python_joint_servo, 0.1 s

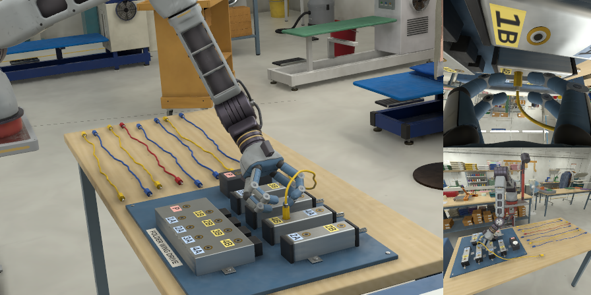R joints 25 64 93 -99 40 53, 724 -436 69, 8 -74 -66, 98 18 -8, 31, tips 18 -24 131, 18 23 131, -18 24 131, -18 -24 130. Torso joints 567. Base. Camera 151 -1682 661, 32 89 -31, 93 -36 -7
arm.servo_j([0.442, 1.122, 1.618, -1.727, 0.703, 0.924])
arm.gripper.move(0.031)
arm.move_thumb(0.018, -0.024, 0.131)
arm.move_index(0.018, 0.023, 0.131)
arm.move_middle(-0.018, 0.024, 0.131)
arm.move_ring(-0.018, -0.024, 0.130)
torso.move(0.567)
base.move(0.000, 0.000, 0.000)

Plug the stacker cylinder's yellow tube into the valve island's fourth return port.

arm.servo_j([0.432, 1.102, 1.647, -1.728, 0.708, 0.937])
arm.gripper.move(0.032)
arm.move_index(0.018, 0.024, 0.131)
arm.move_ring(-0.018, -0.025, 0.131)
